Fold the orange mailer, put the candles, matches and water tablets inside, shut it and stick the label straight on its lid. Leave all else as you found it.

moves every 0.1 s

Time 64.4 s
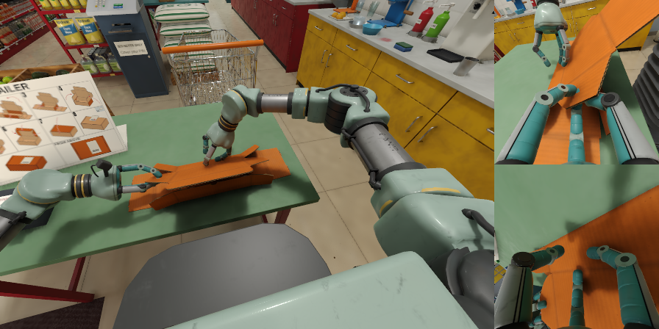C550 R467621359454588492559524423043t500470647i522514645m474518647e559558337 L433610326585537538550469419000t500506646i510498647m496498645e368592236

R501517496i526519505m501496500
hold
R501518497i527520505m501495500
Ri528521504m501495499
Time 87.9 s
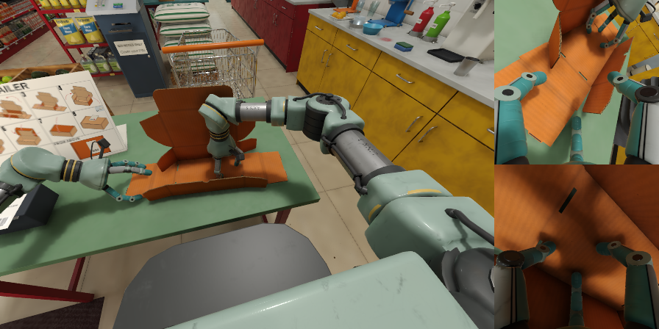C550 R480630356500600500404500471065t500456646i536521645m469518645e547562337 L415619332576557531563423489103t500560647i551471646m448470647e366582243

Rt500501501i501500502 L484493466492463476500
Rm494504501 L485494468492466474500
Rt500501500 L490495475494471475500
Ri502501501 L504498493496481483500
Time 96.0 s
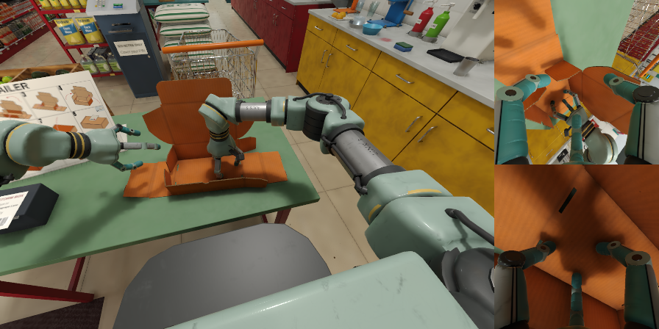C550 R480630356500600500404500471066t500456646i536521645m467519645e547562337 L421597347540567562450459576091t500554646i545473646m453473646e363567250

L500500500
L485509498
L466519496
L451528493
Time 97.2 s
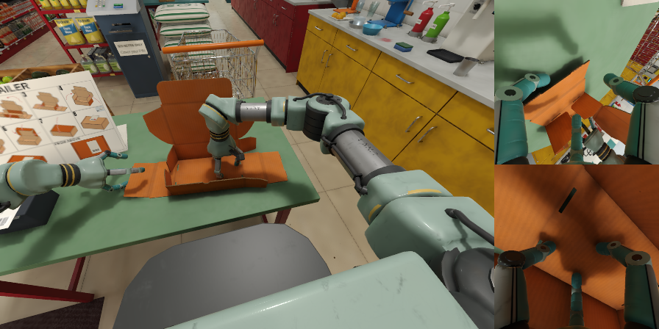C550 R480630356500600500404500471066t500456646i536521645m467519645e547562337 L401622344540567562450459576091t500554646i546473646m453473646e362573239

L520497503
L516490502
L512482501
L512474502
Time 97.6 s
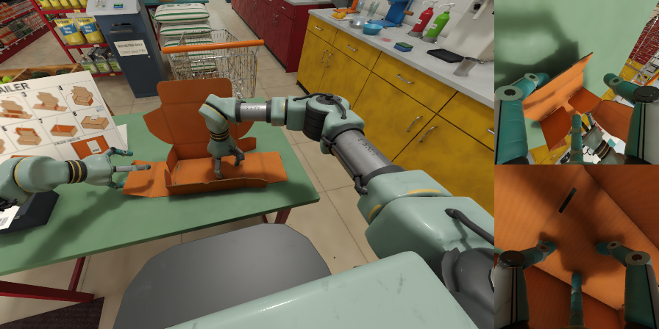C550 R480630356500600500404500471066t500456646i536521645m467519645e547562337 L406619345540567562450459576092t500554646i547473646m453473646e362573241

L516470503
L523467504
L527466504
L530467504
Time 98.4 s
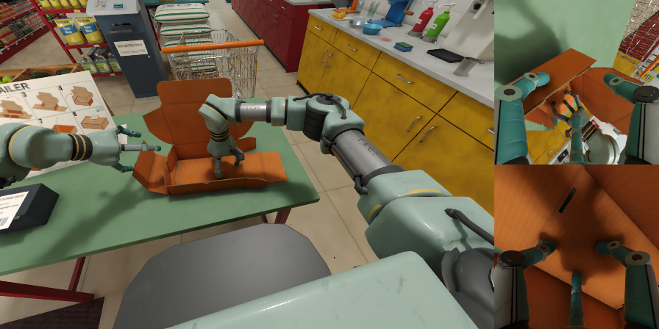C550 R480630356500600500404500471066t500456646i536521645m467519645e547562337 L421599347540567562450459576092t500554646i548474647m453473646e363567250

Li496498501
hold
L501500501499500499500i497498500
L495500502495493488500
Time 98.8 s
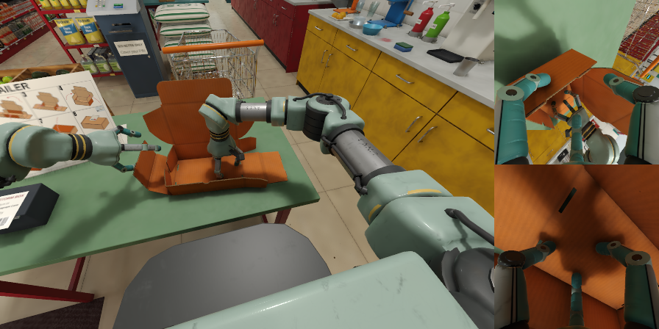C550 R480630356500600500404500471066t500456646i536521645m467519645e547562337 L421599347540567562450460577091t500554646i546474647m453473646e363567250

L488499504490485473500
L481502504486478462500i498498500
L480504503484476459500
L481508502481476460500i499497500e500514487
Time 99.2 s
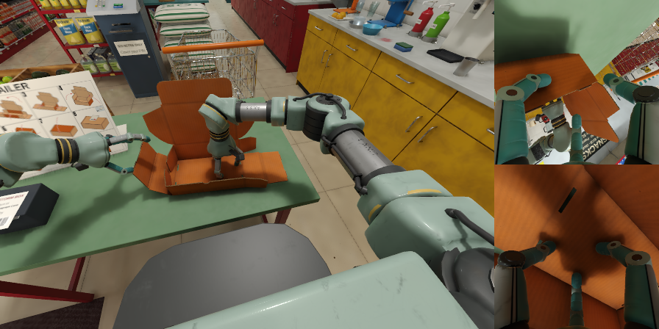C550 R480630356500600500404500471066t500456646i536521645m467519645e547562337 L415600348552557563422503562090t500554646i545474647m453473646e363572245

L483511501477477462500
L485515500473479464500i500497500
L487518499471480464500
L489520498469481466500i501497500
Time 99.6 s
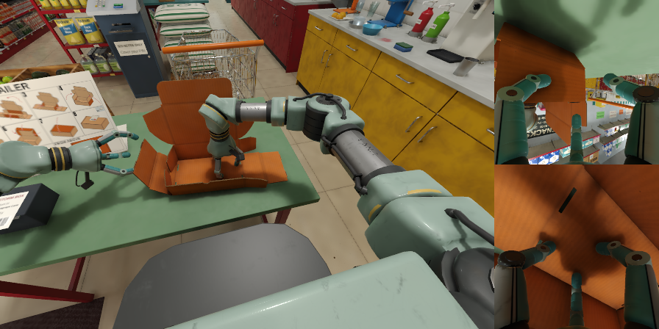C550 R480630356500600500404500471066t500456646i536521645m467519645e547562337 L409605348561551560423557529090t500554646i545473647m453473646e364576243

L492521498467482467500i502497500
L495521497464483469500
L497521497462485470500
L500520498461488472500
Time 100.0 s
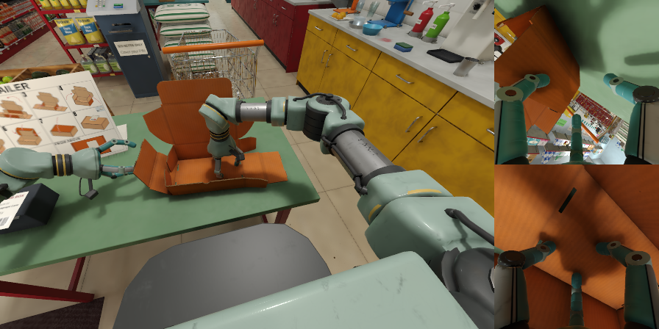C550 R480630356500600500404500471066t500456646i536521645m467519645e547563337 L407614346571551550452586481092t500554646i546472647m453473646e366579246

L503520499459491473500i502499499
L507519499457494474500
L510518498456496476500
L512517497456499477500
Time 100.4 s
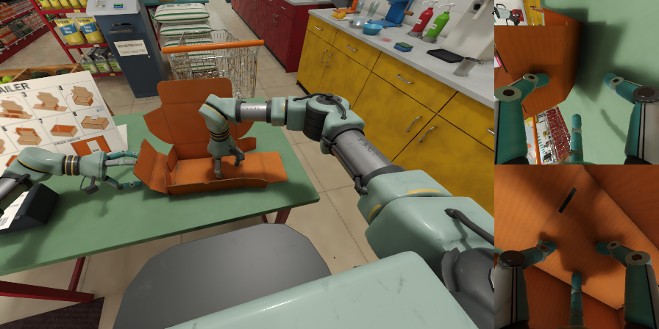C550 R480630356500600500404500471066t500456646i536521645m467519645e547562337 L409621345584546528483572433092t500554646i547472646m453473646e371581258

L514516496457501479500i501500501
L519510498468501484500
L525503501
L528497502
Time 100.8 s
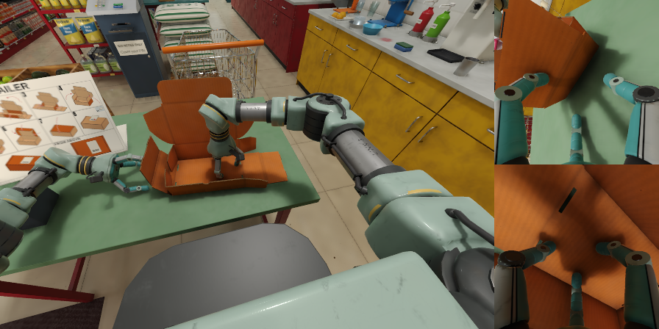C550 R480630356500600500404500471066t500456646i536521645m467519645e547562337 L415624343592537513494547412092t500554646i548472647m453473646e380582271

L527492502
L527487503500500502500i499501500
L528483504499500504500
L531484505499500507500
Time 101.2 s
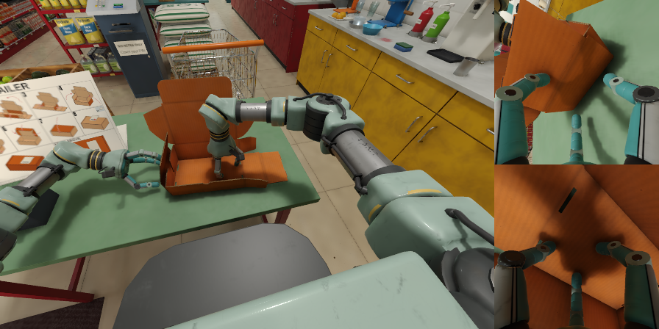C550 R480630356500600500404500471066t500456646i536521645m467519645e547562337 L426619345591540512492546411091t500554646i546473647m453473646e378582269

L532488505499500509500
L530495504499496519500
L525500504499490531500
L518500504503489538500
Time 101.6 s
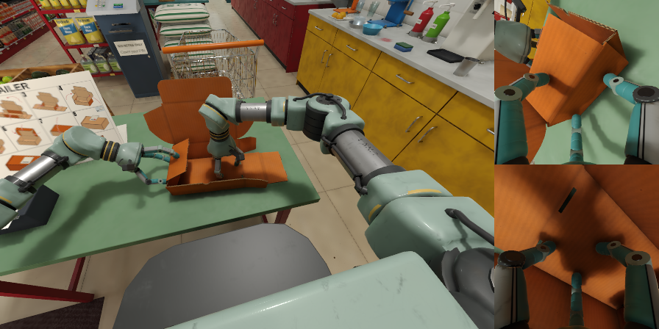C550 R480630356500600500404500471066t500456646i536521645m467519645e547562337 L435618347575563518486542410092t500554646i548473646m453473646e376577268

L511501503507496536500i499500501
L505502502508503527500
L502503501505504516500
hold
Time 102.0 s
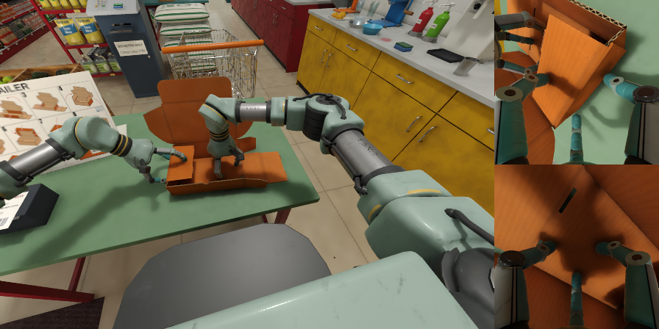C550 R480630356500600500404500471066t500456646i536521645m467519645e547562337 L436619347553581524472543414093t500554646i547471647m453473646e374568270

Li499502500
Li498502500
Li498503500
L502501500500502505500
L504502500503505516500i498504500
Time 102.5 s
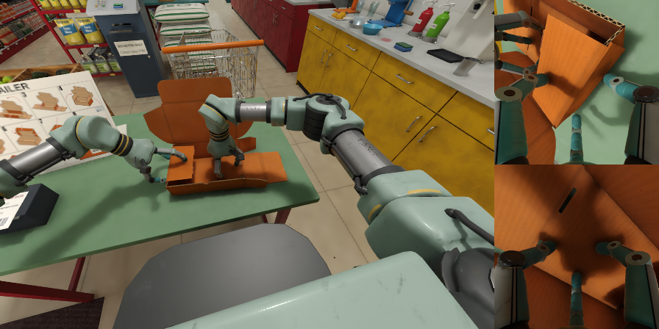C550 R480630356500600500404500471066t500456646i536521645m467519645e547562337 L436619348550583524470543415093t500554646i547471647m453473646e374567271

L505503500505508526500
L504505500504509532500i498505500
L501507500504509532500i497507501
L499509499504509531500i496509501
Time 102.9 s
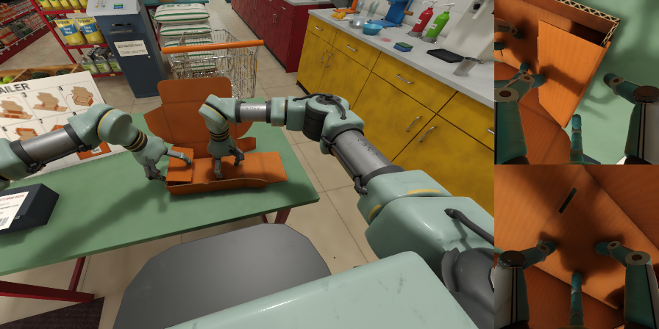C550 R480630356500600501404500471066t500456646i536521645m467519645e546563337 L436618348522594527447535423096t500554646i550466645m453473646e378558278

L497512498505509529500i494511502e518489521
L496516498504508527500i492513502
R500500501 L500502501497497493500i493518503e497506496
L500504502i493522504
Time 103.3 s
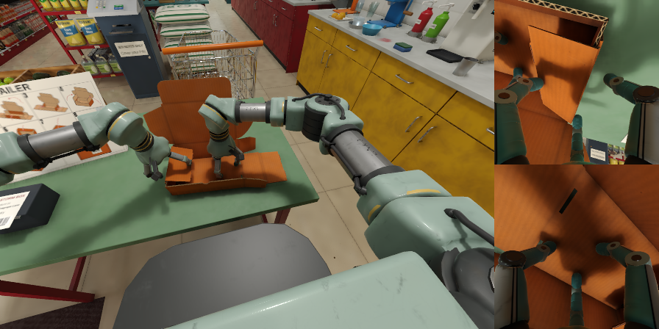C550 R479630356500600500404500471067t500456647i536522646m467520646e545563337 L435617348516594529441533426096t500554646i548466646m452474646e379554281

Li494523503
Li491517501
Li490515501m501499501
Li489515500
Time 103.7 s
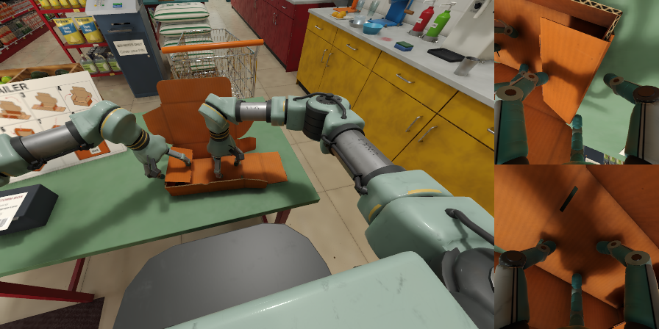C550 R479630355500600500404500471069t500456647i537522646m465520646e547562336 L436617348519594528445534424094t500554646i549472648m452474647e379556279

R501488499501499500500t500499500i502501501m495502501 L499505497m502498500
R501464499500497502500t500493500i507504501m491505501 L498507497i490515499m503498500
R505442501501490507500t500487500i512507500m487508500 L498508497i490514499
R514435503501479515500t500487500i512507500m488507500 Li489513499m503498500
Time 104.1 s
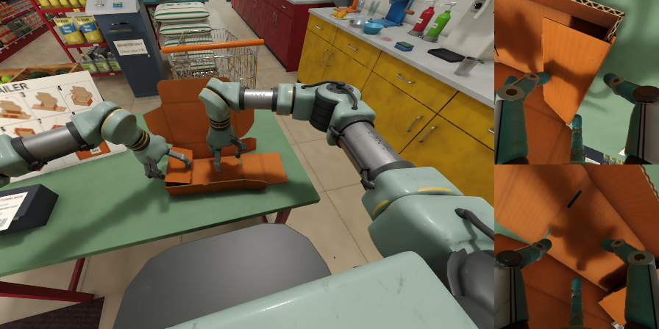C550 R481617356495600501407495464090t500446647i546527647m454527647e550556337 L437618348519594529445535424093t500554646i548474648m452473647e379556278

R530446509503470521500m492505499 Lm503498500
R548465516505466524500 Li489514498m504499500
R560483521508466525500 Li489514498m504499500
R566494523511467525500m499500500
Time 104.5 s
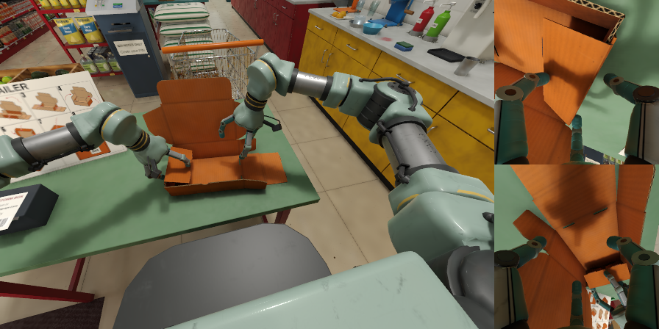C550 R497605362465594499435475428103t500441647i551530647m449530646e577554334 L436618348519594529445535424093t500554646i548474647m452473647e378556278

R566499523513468525500 Li488513498m505499500
R565500522516470524500
R560505522517472524500
R553511522519474523500 Lm506498500
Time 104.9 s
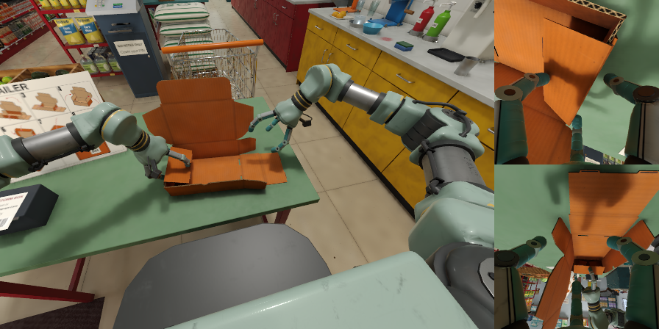C550 R519605370438578498475477406103t500441647i551530647m448530647e602562321 L436618348519594529445535424093t500554646i548474646m451473646e378556278

R541521521519477521500
R512534514516483516500 Lm507498500
R486542506511489511500 Li488512499
R479532499506495506500 Lm508498500
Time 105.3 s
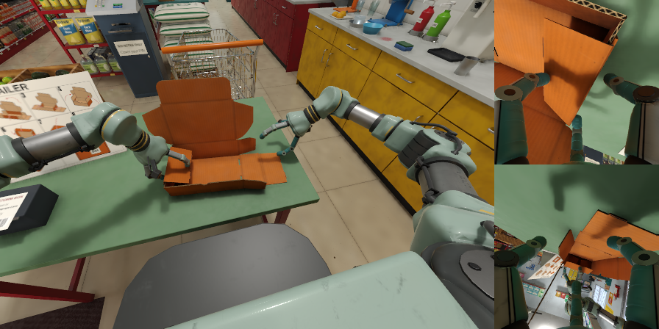C550 R522617375424565496498492400103t500441647i551530647m448530647e604572317 L436618348519594529445534424093t500554646i548474646m452473646e378556278

R488515498 L497505498499501501500i487512499
R497502498501500500500
Lm508499500
hold
Li486511499
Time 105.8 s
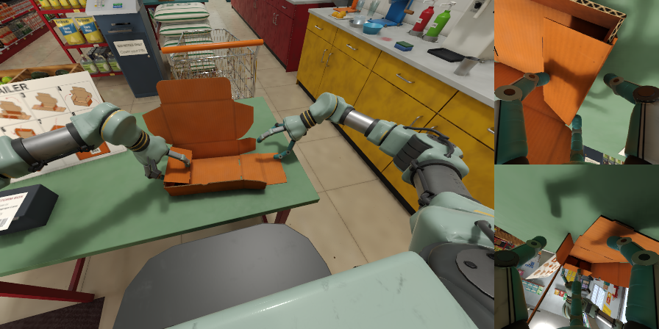C550 R521619375424564497499494400103t500441647i551530647m448530647e603575317 L436618348519594529445535424093t500554646i548474646m452473646e378556278

hold
R498498499 Li485511499m509498501
R497498499
hold
hold
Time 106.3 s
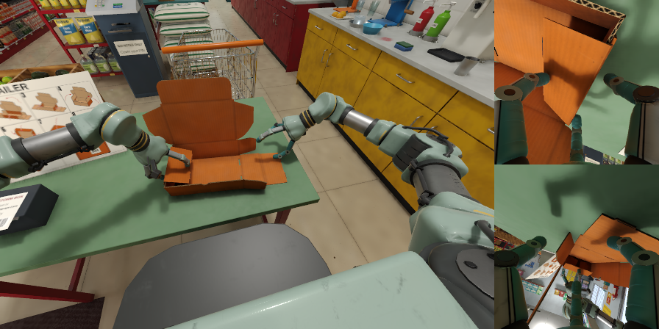C550 R521619375424564497499494400103t500441647i551530647m448530647e603575317 L436618348519594529445535424093t500554646i548474646m452473647e378556278

hold
R486499497 Li484511499m510499500
R472499494
R463500489500501500500 Li484510500
R466500485
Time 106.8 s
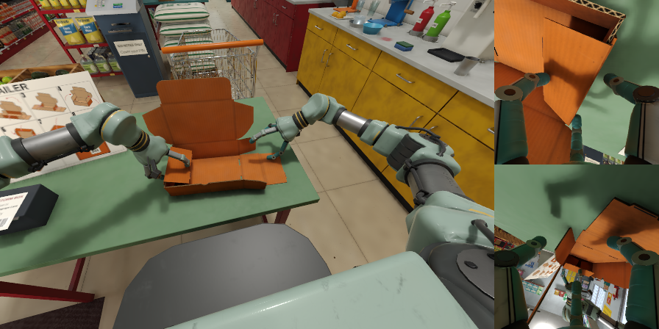C550 R513619373424564497498494400103t500441647i551530647m448530647e600576319 L436618348519594529445535424093t500554646i548474647m453473647e378556278

R478500476
R489499468 L499505498m510499500
R497499462
R498499460 Li483510499
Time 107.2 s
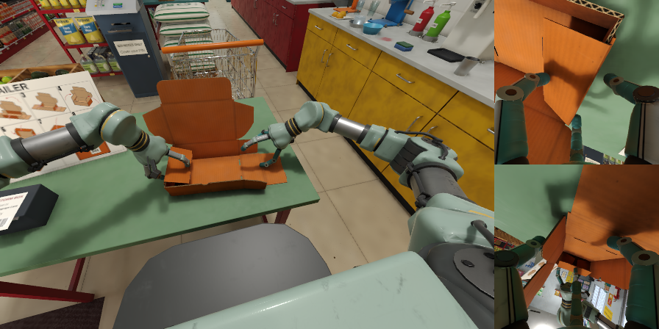C550 R507620363424565498497494400103t500440647i551530647m448530647e603578316 L436618348519594529445535424093t500554646i547474647m453473647e378556278

R494499461
R490499463
R482499466 Li484509498m511500499
R476499470 Li486507498
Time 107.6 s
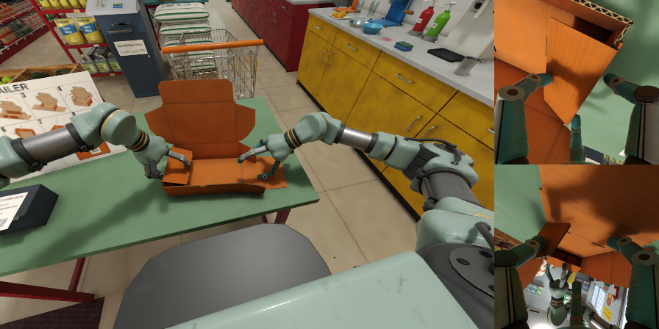C550 R504620350424564498497494400104t500439647i551530647m448530647e608578312 L436618348519594529445535424091t500554646i545475647m453472647e378556278

R471499479t500502499
R474499489 Li486506499m510501500
R499499499
R530499506 Li487506499m510502500
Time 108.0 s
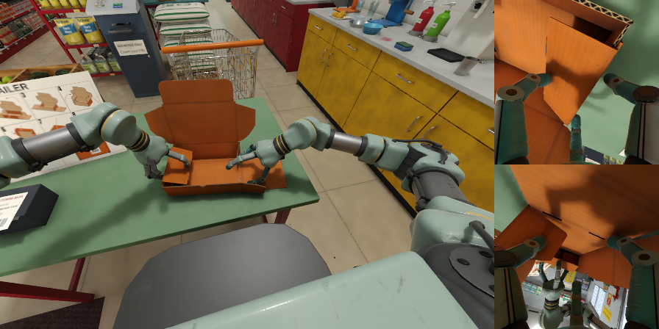C550 R496620345424564498498494400103t500440646i551530647m448530647e604580314 L436618348520594529444535424091t500554646i546475647m454472646e378556278

R552499509t500501501 Li487505499
R554496508504498501500t500500501 Lm509502500
R539485503522492504500
R522475496542486506500 Li488505499m509502500
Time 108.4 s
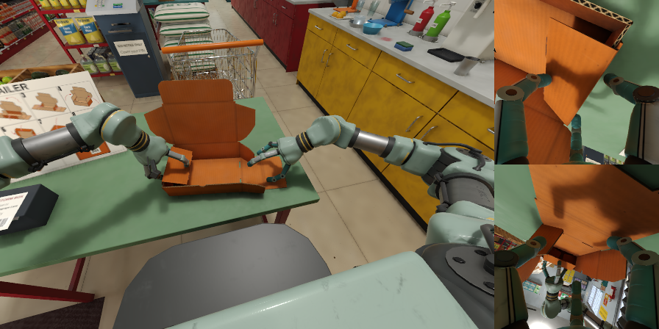C550 R514618348422563501501502400103t500441647i551530647m448530647e616576305 L436618348519594529444534424090t500554646i545475646m454473646e378556278

R516478483557482505500 Li488504500
R519488474560483503500 Li489504500
R520496472551487500500
R517498477541491498500 Li490504500
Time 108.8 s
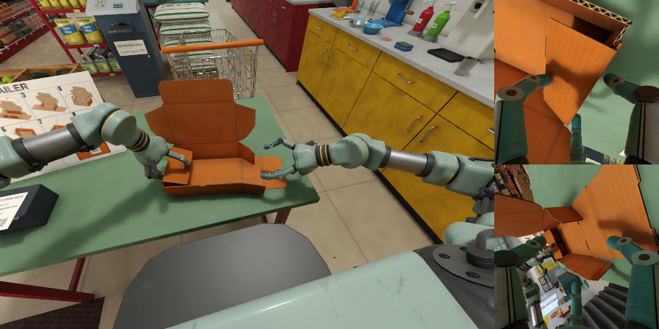C550 R521612341417550525519567428103t500441647i551530647m448530647e629570291 L436618348519594529444534425090t500554646i544474646m454473647e378556279

R513499481534494497500 Lm508501500
R512501483531494497500 Li491504500m507501500
R510503484526495497500
R508507486522497497500 Li492504500
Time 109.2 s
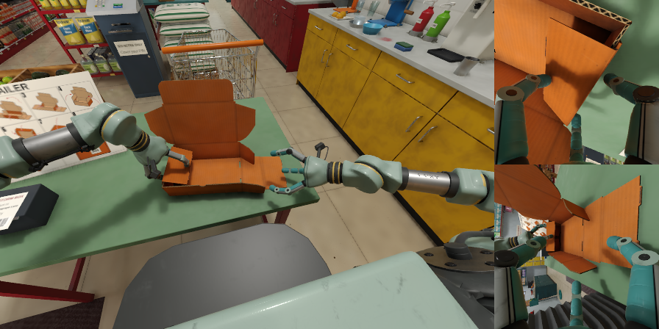C550 R526613336417540537526589462103t500441647i551530647m448530647e634568282 L436618348519594529444534425090t500554646i544474646m455473647e378556279

R506509488519498497500
R505510490517499497500 Li493503500m506501500
R495507498512499497500
R480504507506500499500
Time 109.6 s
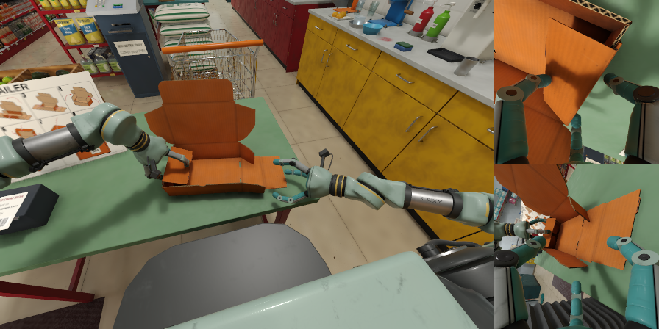C550 R527616333417535544530594483103t500441647i551530647m448530647e635575274 L436618348519594529444534425090t500554646i544474646m454473647e378556279

R470502516 Li494503501
R469501520e477534522
R477500526500499499500e480522524 Li495503501m505501500
R486499531
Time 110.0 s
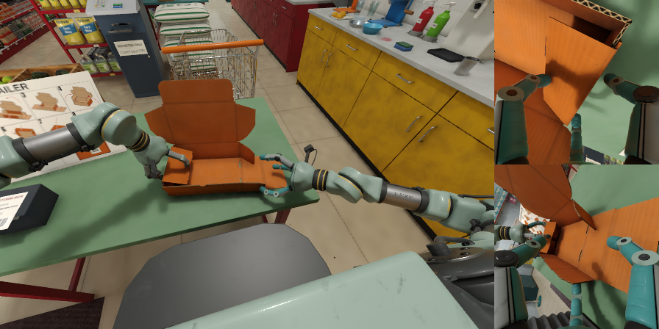C550 R517617340417534544530594484103t500441647i551530647m448530647e628587281 L436618348519594529444534425089t500554646i545473647m455474647e378556279

R490499536500497500500 Li495503500
R489499534500495500500 Li496503500m504500500
R487498522500492500500 Li499501500m502500500
R489497510500492500500m501500500 Li500501500m502499500
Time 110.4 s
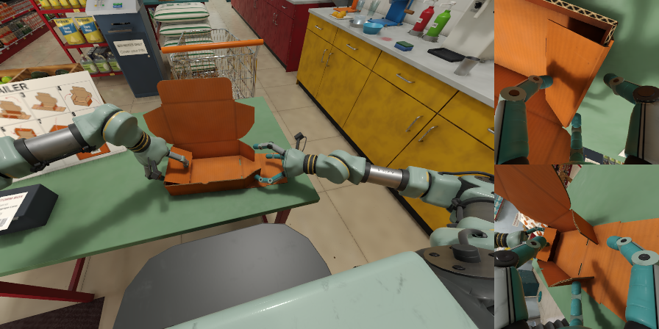C551 R513617351414534539531594486104t500441647i551530647m447530647e623581294 L436619348518594528444533424086t500554646i542475647m456474647e378557278

R496498507 Li501501500m501499500
R498500510500498498500e493487516 Li502500499
R496501509500497498500e492514503 Li503500499m500498500
R494500505500495499500e492536491
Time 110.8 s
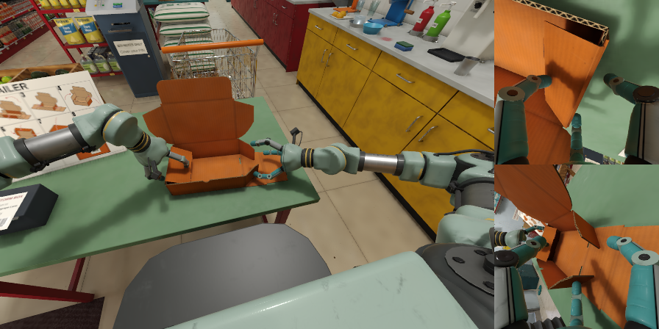C550 R511617355413536534534593488104t500441647i551530647m448530646e621575301 L436619348518594528444533424088t500554646i544474646m455474646e379556279

R497498501500493501500e493538487 Li503501500m500498500
R498498501500494501500m501499501
R497497502501494501500 Li502500500m500498500
R493498504501491501500 Li502500500m499498500
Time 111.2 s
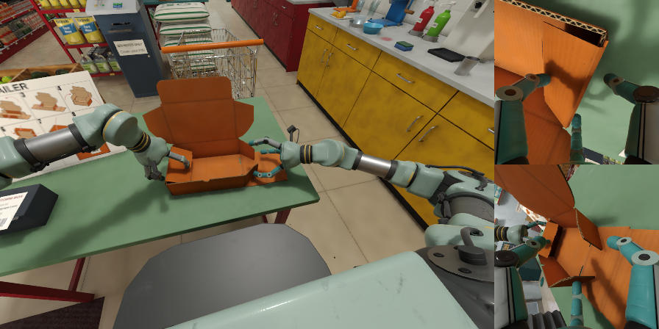C550 R510617356410535526534594491104t500441647i551530647m448531647e618585298 L436619348518594528444533424091t500554646i546474646m455473646e378556279

R487499506500483500500m502498500
R479499505500476500500
R473498501500472500500m501498500 Li501501501m500499501
R470499495500475501500 Li500501501
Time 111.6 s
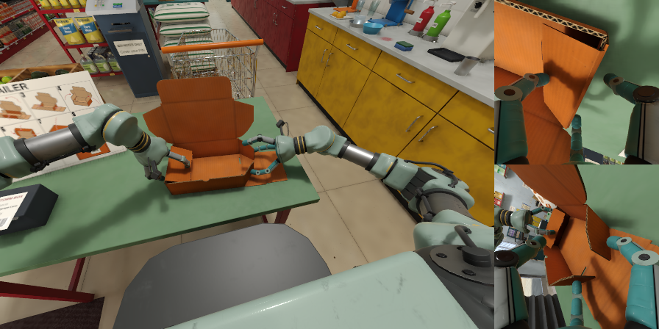C551 R504617357406535502535594500103t500441647i551530647m449530647e608590305 L436619348518594528444533424093t500554646i548473646m453472647e379556279

R471501489500484500500
R473503486 Lm502500500
R476505488m500499500 Li499500500
R478506491 Lm505499500
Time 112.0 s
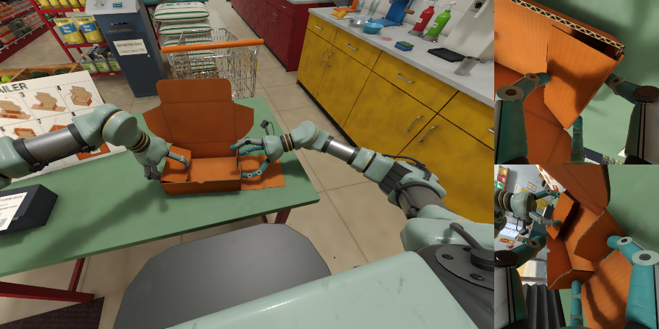C551 R494618353407535489535594505103t500441647i552530647m449529647e600592311 L436619348518594528444533424094t500554646i548474647m449474647e379556278

R478506494i500500499
R478506496i500499499 Lm508498500
R479506497m500501500
R482505497m499501500 Li499500499m509498499
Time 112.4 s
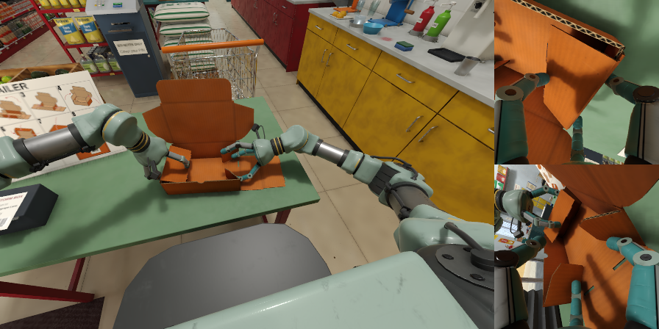C551 R487620352407535488534594504102t500441647i550530646m449529647e595595312 L436619348518594528444533424094t500554646i548473647m450473647e379556278

Ri503500500 Lm509499499
R496500498
Li496501500m509498500
Rm498501500 Li495502500
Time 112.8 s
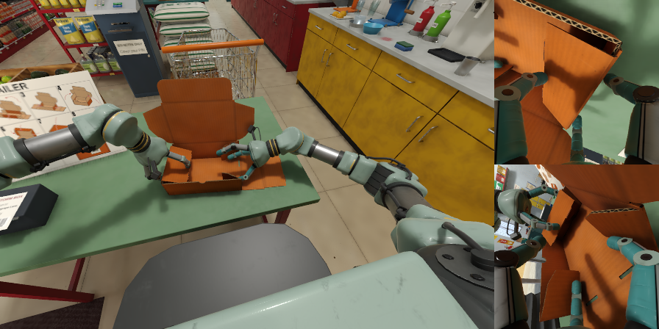C551 R484621351407535489535594504103t500440647i551530646m449529647e593596313 L436619348518594528444533424095t500554646i550472646m452473646e379556278

R500499499 Li494502500
Ri502500501
Li493503500m509498500
Li492503500
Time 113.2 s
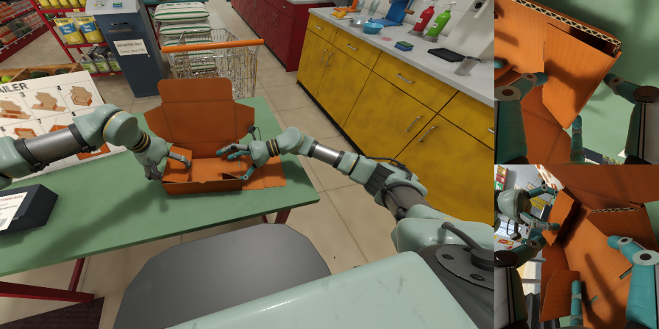C551 R484621351407535489535594504103t500441647i552530647m449530647e593596313 L436619348518594528444533424095t500554646i550472646m452473646e379556278

hold
Li491504500
Rm498501500 Li491504501m510499501
Li490504501
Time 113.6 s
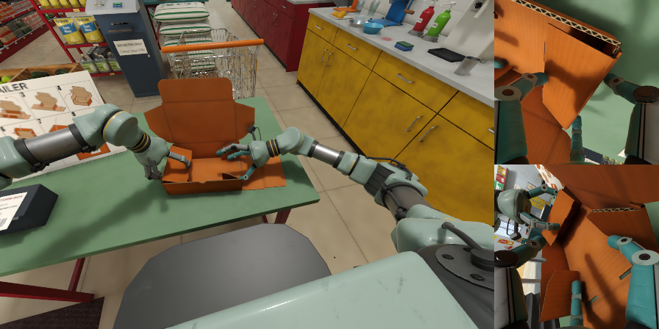C551 R484621351407535489534594504104t500441647i552530647m449530647e593596313 L436619348518594528444533424095t500554646i549472646m452473646e379556278

Li490504500
Ri500500499 Li490504500m511499500
hold
Rm498501499 Li489505499
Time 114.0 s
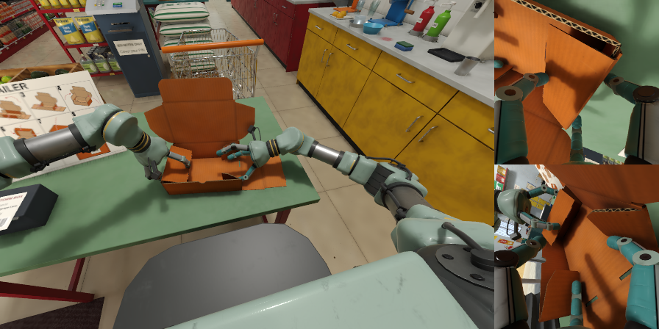C551 R484621351407535489534594504103t500441647i551529647m448530647e593596313 L436619348518594528444533424094t500554646i548472647m452472647e379556278

Lm512500499
Ri501501500 Li489505499
Lm513500499
Ri502501500m499500500 Li488504499
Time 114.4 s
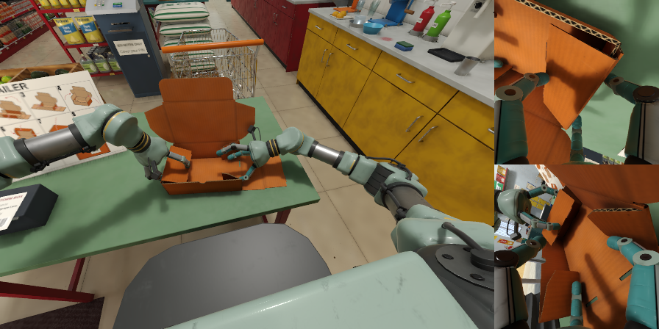C551 R484621351407535489534594504104t500441647i551530647m447530646e593596313 L436619348518594528444533424093t500554646i548473647m452473647e379556278

R503499499
R513500499
R524500500
R531500501m499500501 Li487504499m513500500
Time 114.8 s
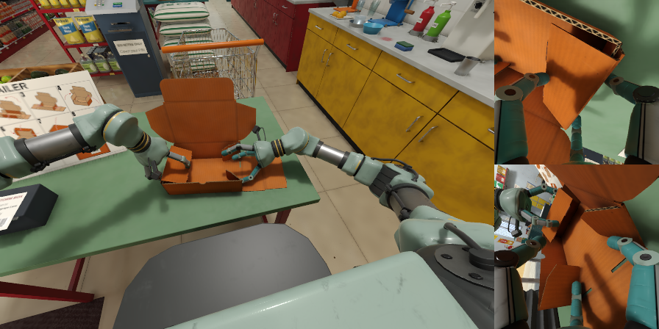C551 R490622351407535489534594505104t500441647i552530647m447530646e596595311 L436619347518594528444533424093t500554646i548473647m453472647e379556278

R534500501
R539499502m500499501
R541494502496502500500m501499500 Lm513501499
R529482501478509497500i500499500 Li487503498
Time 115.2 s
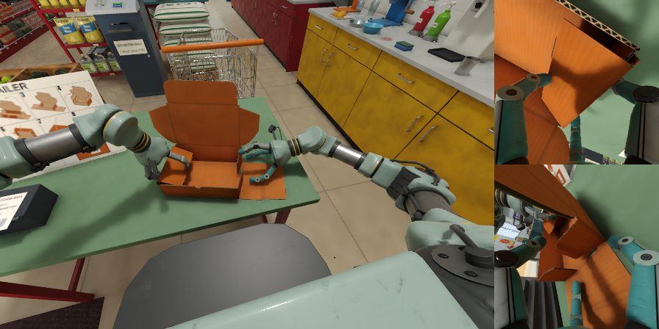C551 R504621352407535489535594501105t500441647i553530646m447530647e604593307 L436619347518594528444533424085t500554646i542475646m459472647e379556278

R513471500460516494500m501500500 Li489502499m510502499
R502464499448521492500i499500500 Li496501499m504500499
R499463499445523492500i499500500 Li499501500m502500500
R499462498444524492500 Li501501500m500499500
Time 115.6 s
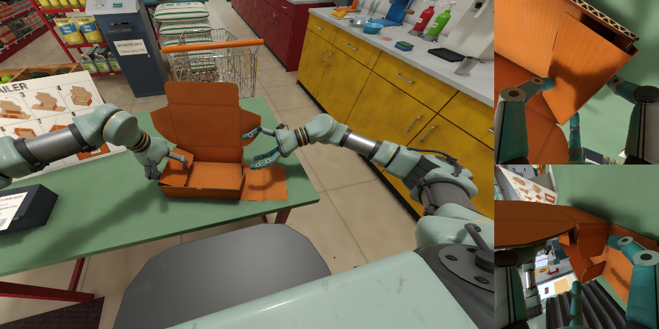C551 R505609353408537491534569436104t500441647i552530646m448530647e609584308 L436619348518594528444533424081t500554646i538475645m462473646e379556278

R499466498444524492500 Li503500501m498499501
R498479495444525492500 Li505500501m497499500
R498495494445525493500 Li505500501m495500500
R498513494445526493500 Li505500501m494500500
